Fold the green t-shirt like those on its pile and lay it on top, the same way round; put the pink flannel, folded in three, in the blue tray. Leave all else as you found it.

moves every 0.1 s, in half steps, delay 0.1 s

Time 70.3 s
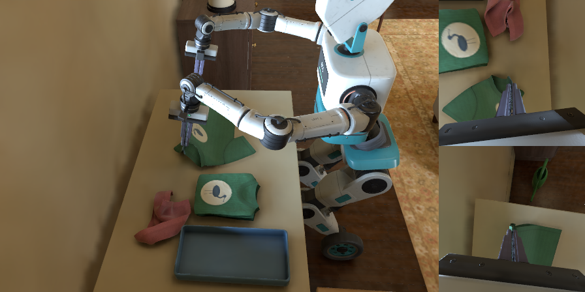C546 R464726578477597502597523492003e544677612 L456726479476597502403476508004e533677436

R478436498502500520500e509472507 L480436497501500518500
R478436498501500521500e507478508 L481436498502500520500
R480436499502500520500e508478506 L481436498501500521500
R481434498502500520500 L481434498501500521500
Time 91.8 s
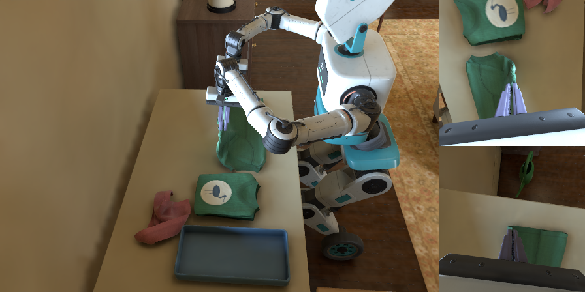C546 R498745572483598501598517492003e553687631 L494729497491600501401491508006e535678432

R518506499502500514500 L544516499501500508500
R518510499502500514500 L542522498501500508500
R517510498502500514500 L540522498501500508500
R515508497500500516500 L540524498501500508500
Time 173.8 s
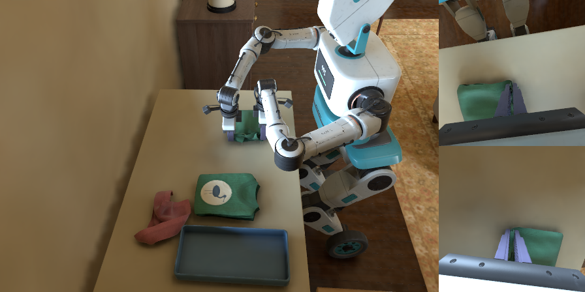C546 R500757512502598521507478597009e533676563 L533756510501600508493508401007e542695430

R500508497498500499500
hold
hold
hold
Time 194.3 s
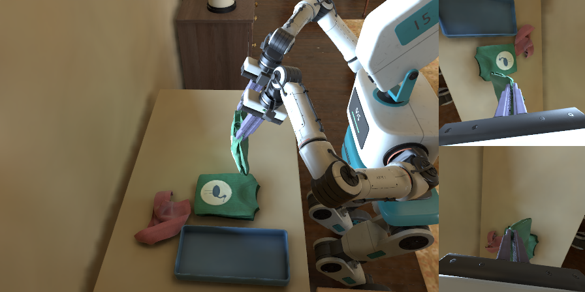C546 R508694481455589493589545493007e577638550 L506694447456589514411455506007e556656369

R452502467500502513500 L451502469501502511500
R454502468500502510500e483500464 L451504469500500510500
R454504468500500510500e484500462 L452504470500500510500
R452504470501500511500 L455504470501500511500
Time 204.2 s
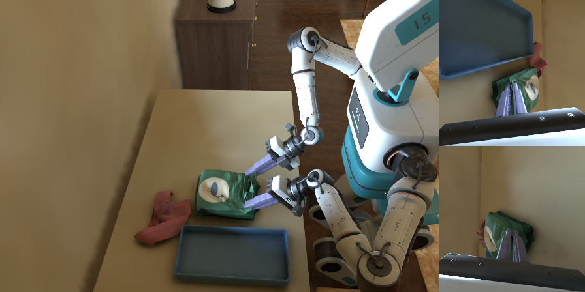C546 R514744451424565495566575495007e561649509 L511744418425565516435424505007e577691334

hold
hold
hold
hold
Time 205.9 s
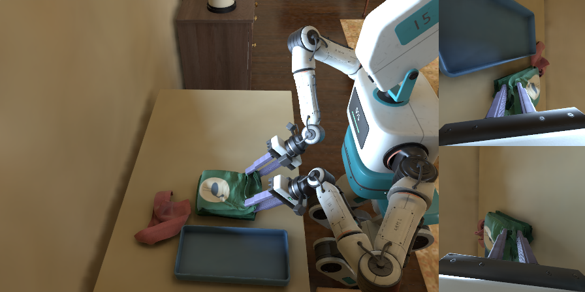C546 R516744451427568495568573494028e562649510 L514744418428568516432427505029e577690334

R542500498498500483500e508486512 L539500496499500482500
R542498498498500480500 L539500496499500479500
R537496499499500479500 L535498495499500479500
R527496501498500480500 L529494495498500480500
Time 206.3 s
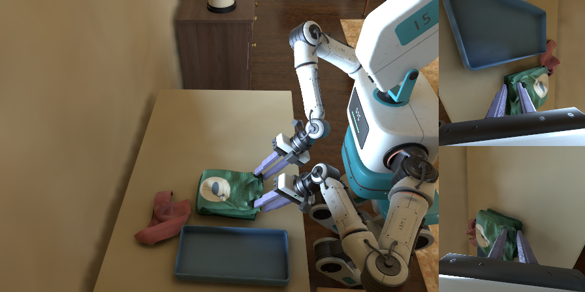C546 R525744450437577495577563493028e563646513 L523744417439577516422437506029e579687333

R520490501498500480500 L522490495497500482500
R516482502499500482500 L514482496498500483500
R513472503498500483500 L511474496498500483500
R510466503498500483500 L509466495498500483500
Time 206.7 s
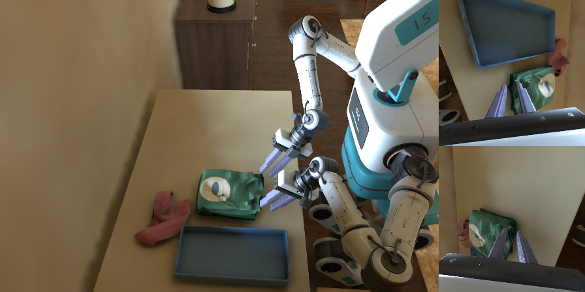C546 R530741451448585494585551493028e563645519 L527741416450585515415448506029e579684333

R506460505498500483500 L508458493499500482500
R503456505500500484500e509490527 L505454494500500484500
R505460504500500487500e509490520 L502460497500500487500
R503470502500500490500e506496515 L501470498500500490500
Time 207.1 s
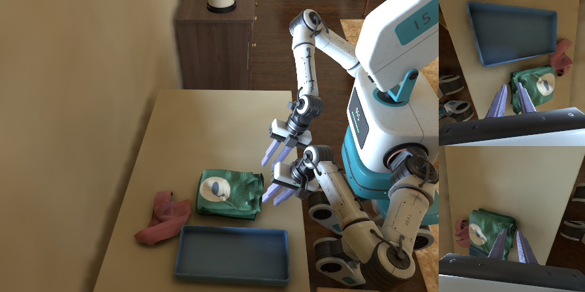C546 R532731451460591492592540492028e565643527 L529730414461591514409460507029e578678334

R499484502e501498508 L501484498499500494500
Re500498503
R500500500500500500500
hold
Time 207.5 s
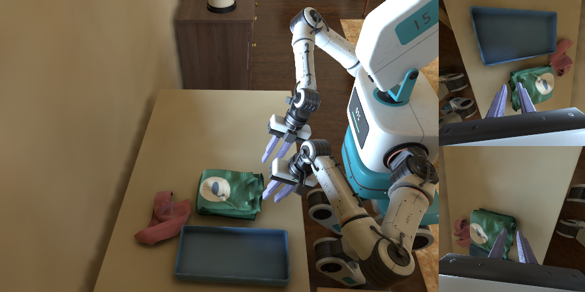C546 R532728452462592492592537492028e566643528 L529728414464592514408463507029e577677334

hold
hold
R498500506498500499500 L489502501497500498471
R497498513 L475504503495500493500
R495496522498502496500 L464506507493498489500e466488527
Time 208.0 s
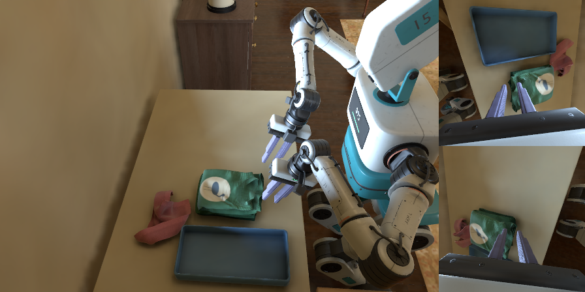C546 R531728453463592492593537492028e566643530 L527729414465593513407464508029e575677336

R495494529497502495500 L455508508493498487500e459486536
R494494533497502495500 L453508508491498485500e454486545
R493494538497502495500 L457512506490498484500
R493494538497502495500 L459512506490496487500
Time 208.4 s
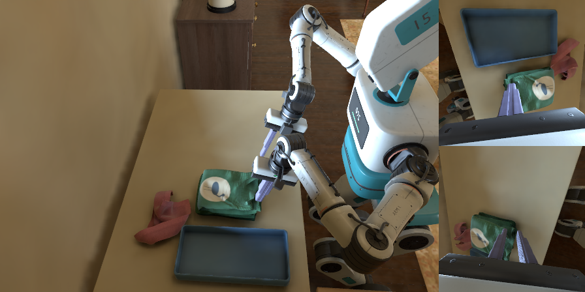C546 R530727458465593490594534490028e566644536 L519730416474596508404474508000e568674343

R492494539498502496500 L459512506492496488500
R491496544501502493500 L459514506494498488500
R491496547503500492500e511504534 L461516504497500488500
R490494548503498492500e512504533 L465518505499500489500
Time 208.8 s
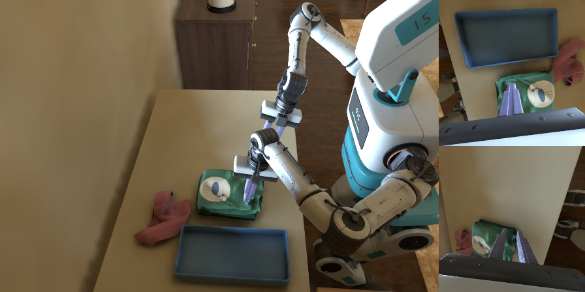C546 R528726468470595490595529489028e569647547 L509734417486599501401486507000e558674354

R489494550503498492500e512508533 L472520503499500492500
R489496553505500491500 L483526502499500492500
R487496551506500492500 L496532499499500489500
R489496550505500494500 L506528499499500489500
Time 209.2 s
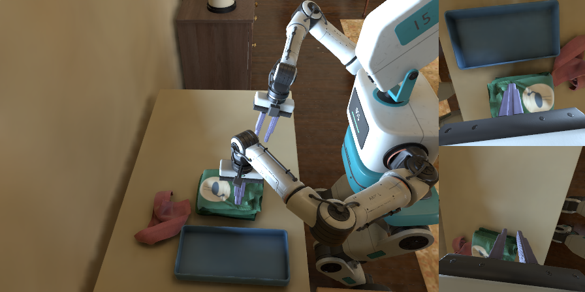C546 R526725479476597492597523490028e571649554 L504739418495600500400495508000e554677360

R487496548507500495500 L514524501499500492500
R487496548507500495500 L528512500
R487496548505500494500 L541506497
R487498548505500494500e510502516 L548504497
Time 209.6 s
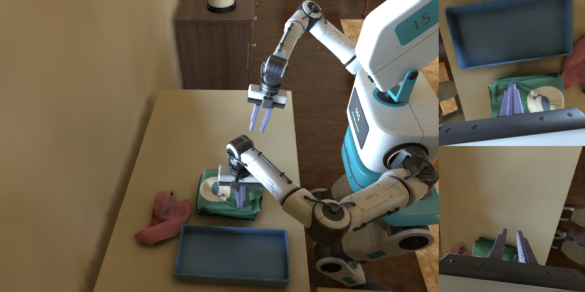C546 R523724489480598496598520491028e572650558 L507743418500600499400500508000e554678359

R486498550507500495500 L548506497
R488500547505500497500 L534504496501498498500
R488500544504500495500 L518496497501494498500
R490500541 L507474501500492497500e503484500
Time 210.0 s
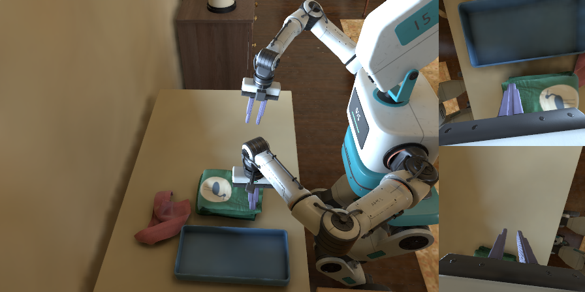C546 R520724501484599499598516492028e575652563 L517744417499600500400499506000e557679353

R493500535 L502454501498490499500e502472504
R495500529503500500500 L500448500500492500500
R497500520 L500456500500494500500
R498500509501502498500 L500476500
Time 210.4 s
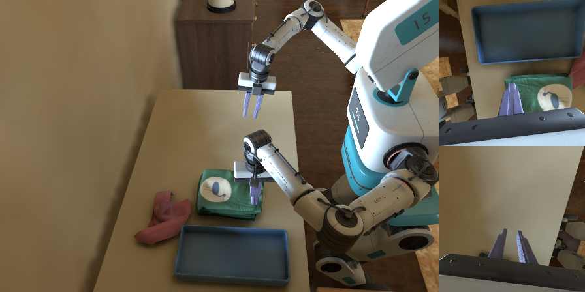C546 R518723508485599501599515493028e576654565 L517734417500600500400500500000e558674354

hold
L500500500
hold
L498498499500498500540
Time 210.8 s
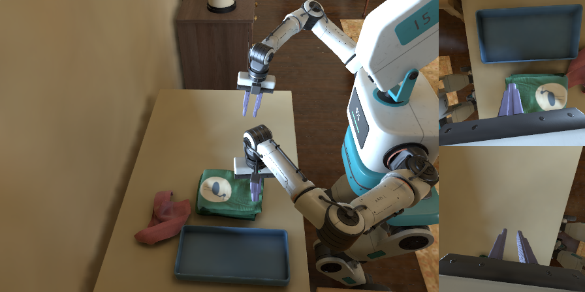C546 R518723509486599501599514492028e576654565 L517732417500600500400500499000e558673354

L492496501502492501540
L485492503503486502540
L476490504505476504540
L468488505506468505540
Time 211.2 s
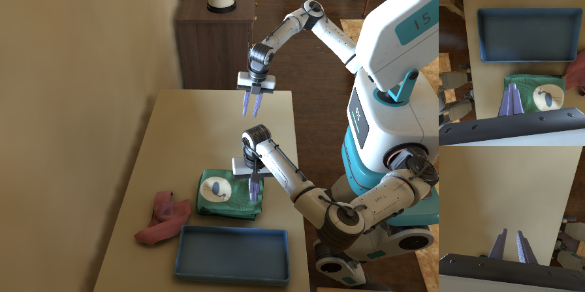C546 R518723509486599501599514492028e576654565 L516731417499600501400499493000e558673355

L465488505508464506528
L465490505508464506500
L464492507506464505500e497494508
L464494507506466505500e497488510
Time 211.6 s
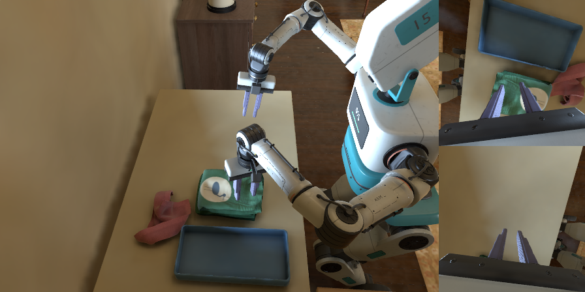C546 R518723509486599501599514492028e576653565 L507729419494600506407496464042e557672356

L465494508508466506500e497494508
R500500500 L465494508508464506500
L463496509506464505500
L463498509505466507500
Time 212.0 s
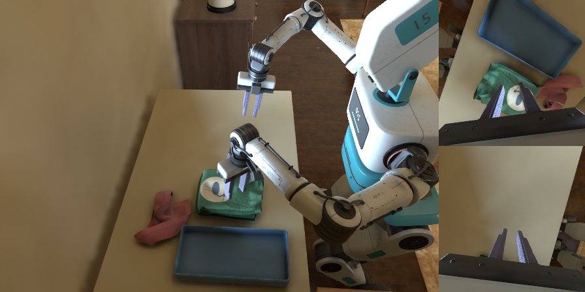C546 R518723509486599501599514492028e576654565 L501728420489599508418495443042e556671358

L463498509507466508500
L463498509508464506500
L463500509508464506500
L460500509507466508500
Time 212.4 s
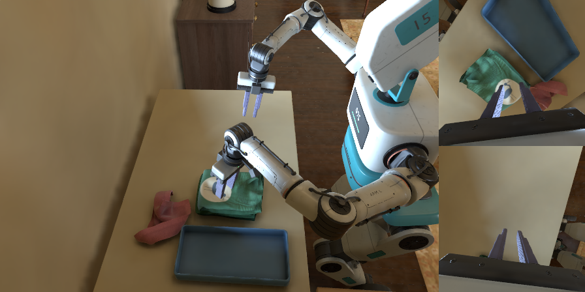C546 R518724509486599501599514492028e576654565 L491727422481598509439496421042e554672361

L461500510504466508500
L461502510502464507500e489490527
L459504513501464508500
L456506514498466509500
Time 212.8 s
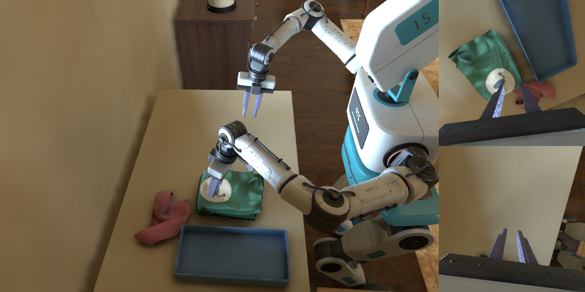C546 R518723509486599501599514492028e576654565 L484727424475597507460496409042e552671365

L455510515498466509500
L455512515500466510500
L455514515500464510500
L456516514500464510500
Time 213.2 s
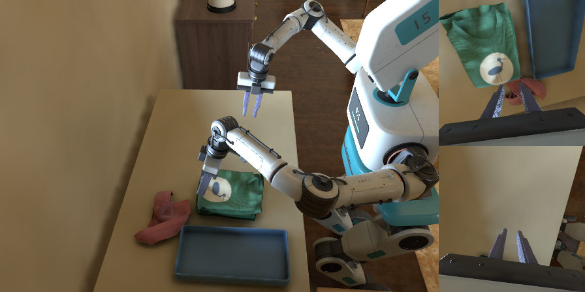C546 R518724509486599501599514492028e576654565 L472730428467595497489493401042e547671378

L459518513500466510500
L461520510498466509500
L465522508498468509500
L469528506499472507500
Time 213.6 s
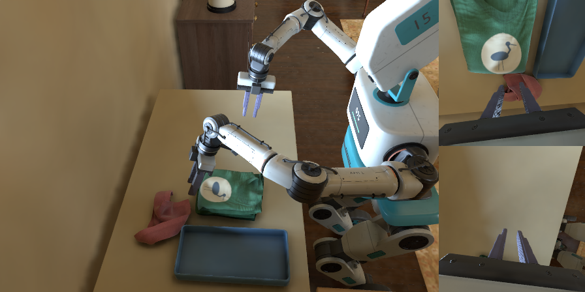C546 R518724509486599501599514492028e576653565 L464733430464593488513492401042e545673388

L472548503501484506500
L475564503e493528528
L482562501e495528519
L489546501500500500500
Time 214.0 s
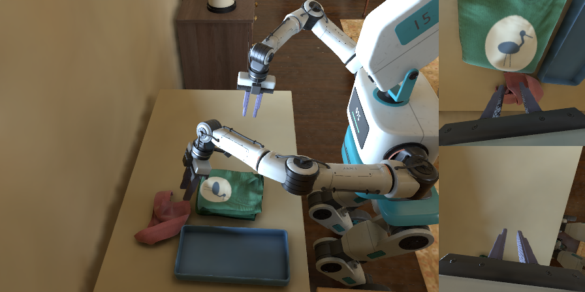C546 R518724509486599501599514492028e576654565 L458744431463591483527493404042e543679397

L494526501
hold
hold
hold
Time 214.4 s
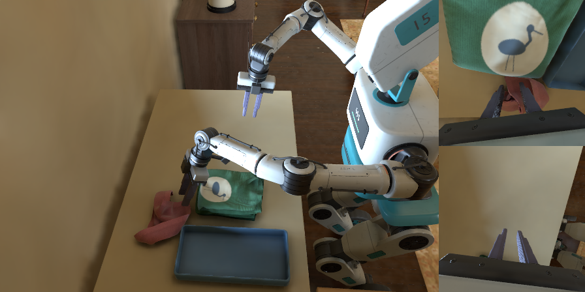C546 R518723509486599501599514492028e576654565 L457750431463591483527493404042e543683399

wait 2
L502510501
L503520505
L503526505
L503522505
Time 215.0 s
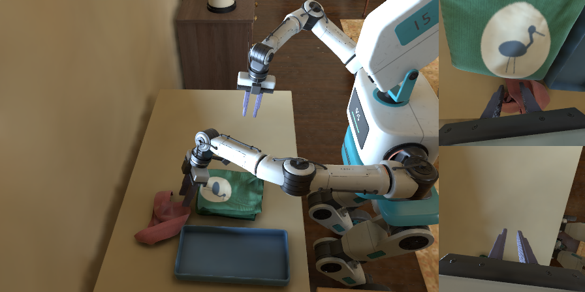C546 R518724509486599501599514492028e576654565 L457753432463591483527493404042e542685399

L502514504
hold
hold
hold
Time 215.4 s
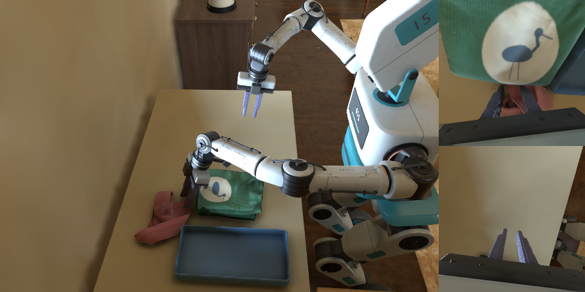C546 R518724509486599501599514492028e576654565 L457755432463591483527493404042e542685399

L498502499
hold
L498504499
hold
L500504500
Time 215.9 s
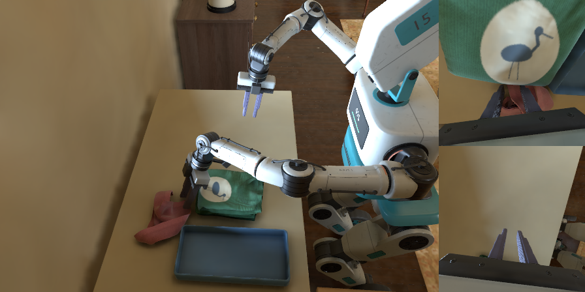C546 R518724509486599501599514492028e576654565 L457756432463591483527493404042e542686399

L500504500
L498506499
L497506498
L498506499
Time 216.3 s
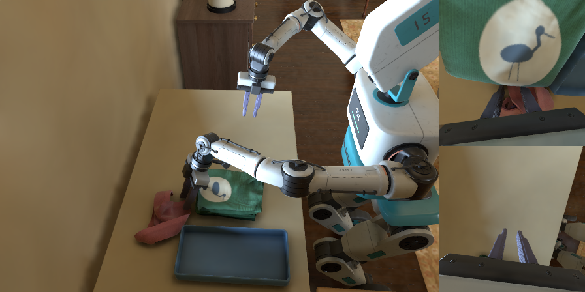C546 R518724509486599501599514492028e576654565 L457757432463591483527493404042e542686400

L497506500
hold
L498504499
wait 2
L498506499499500502500
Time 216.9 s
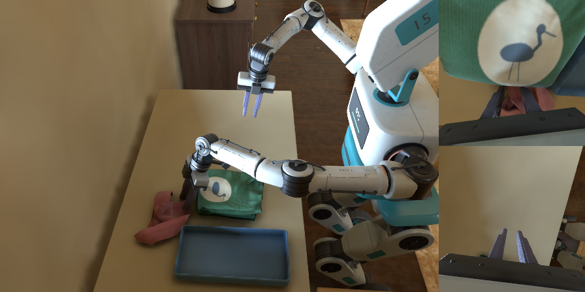C546 R518723509486599501599514492028e576654565 L456757432463591483527493404042e542687400

hold
hold
L498506499500500500497
hold
hold
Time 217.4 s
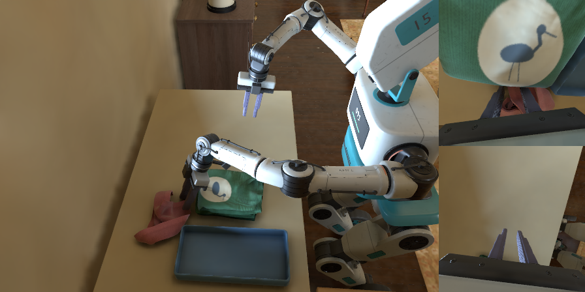C546 R518723509486599501599514492028e576654565 L456757432462591483527493404042e542687400

hold
L498506499500500500497
hold
L498504499500500500497
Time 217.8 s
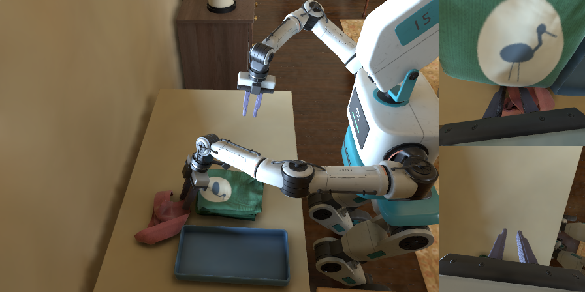C546 R518723509486599501599514492028e576654565 L456757432462591483526493404036e542687400

L498506499
L500506500500500500497
hold
L498508499501500498497
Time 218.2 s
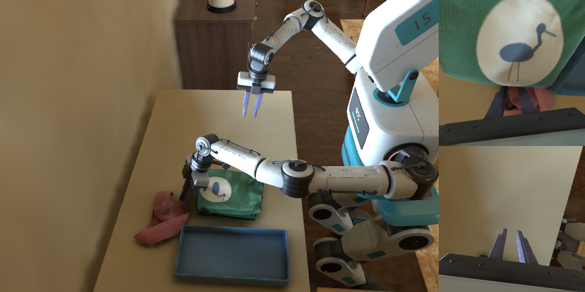C546 R518723509486599501599514492028e576654565 L456757432462591483526493404030e542687400

hold
L500508500500500500497
hold
L499510502500500500497
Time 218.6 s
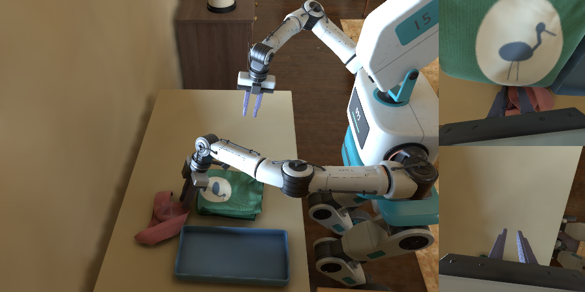C546 R518723509486599501599514492028e576654565 L456757432462591482527493404025e542687400

hold
L502510501501500498497
hold
L500510503503500500497
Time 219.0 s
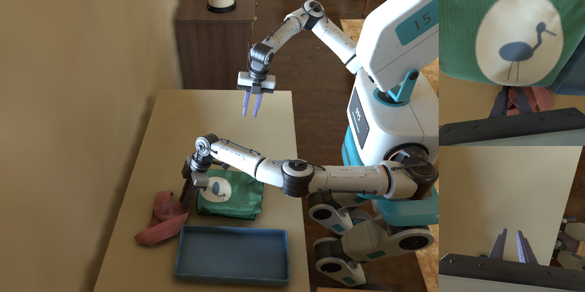C546 R518723509486599501599514492028e576654565 L456757431462591482527492404020e542687400

hold
L500510503501502498497
hold
L500510503501500498497
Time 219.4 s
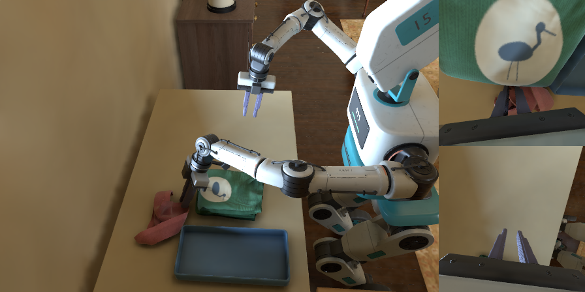C546 R518723509486599501599514492028e576654565 L456757431462591482526492404016e542687400

hold
L500512503501500498497
hold
hold
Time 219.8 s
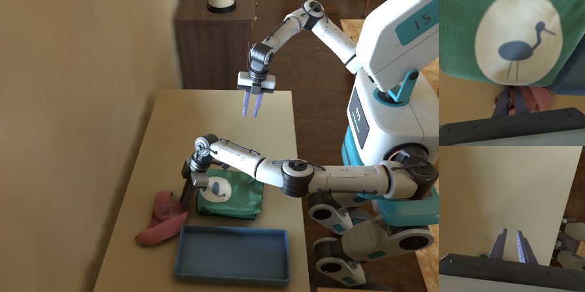C546 R519723509486599501599514492028e576654565 L456757431462591482527492404012e542687401

L502510504
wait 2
L500512503502502501494
L500512503502502501494
L502512501501500498494
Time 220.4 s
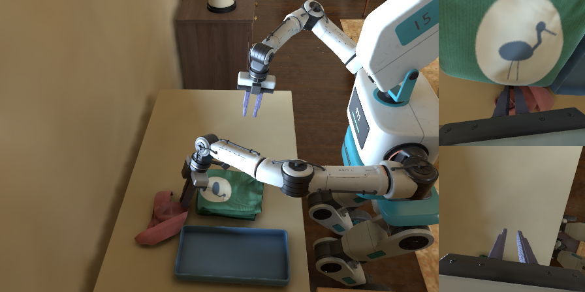C546 R519723509486599501599514492028e576654565 L456757431462591482527493404012e542687400

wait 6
L502510504
hold
hold
L498496503502502501500
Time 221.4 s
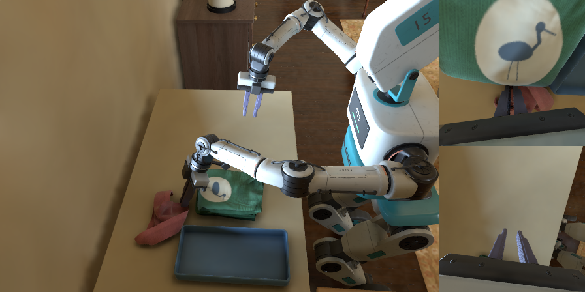C546 R518723509486599501599514492028e576654565 L456757431462591482527493404008e542687400

L492476504503506502500
L486450502505508507500
L483432502505510509500
L482424503504510511500
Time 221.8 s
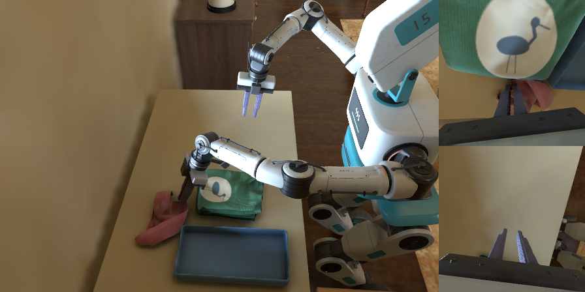C546 R518724509486599501599514492028e576654565 L454750432458590486523496403008e543683396

L482424503503510510500
L485426503503512510500e505460484
L485424503501512511500e505464484
L485424503496514512500e506470489
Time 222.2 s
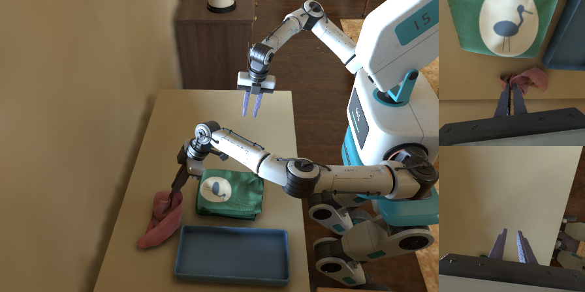C546 R518724509486599501599514492028e576654565 L450735432451587491516499401008e543677393

L485424503492516514500e506470492
L487424507492516514500e508466496
L487424507492516514500
L488424508492516514500
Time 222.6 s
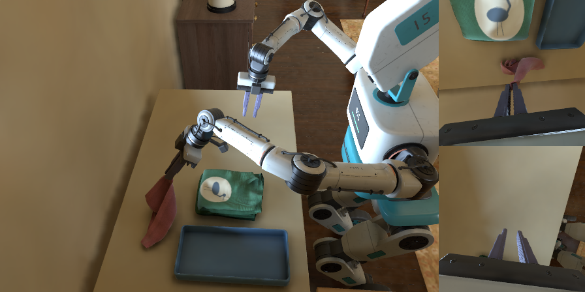C546 R518724509486599501599514492028e576654565 L447718433442581494504495400008e545670391

L489424507492516514500
L491424508490518513500
L493424509490518513500
L496428512488518511500e512468502
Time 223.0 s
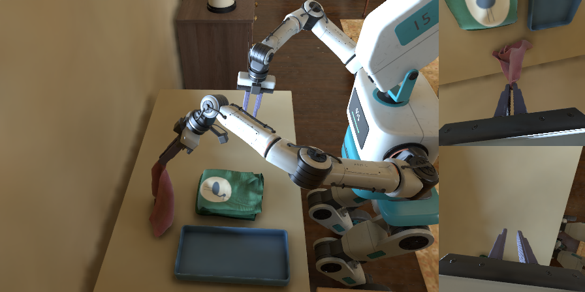C546 R518723509486599501599514492028e576654565 L445699435433574497491487401008e547663390

L500428513486520512500
L502424517481520511500
L504422521478522511500
L504422527478522511500
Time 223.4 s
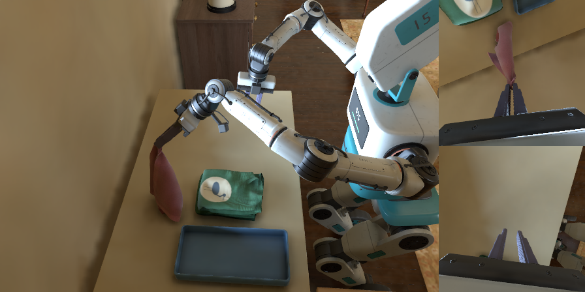C546 R518724509486599501599514492028e576654565 L445683439427568499477474406008e550656393

L506426528478522511500
L508436532477522510500
L507446533477522510500
L508460535477522510500
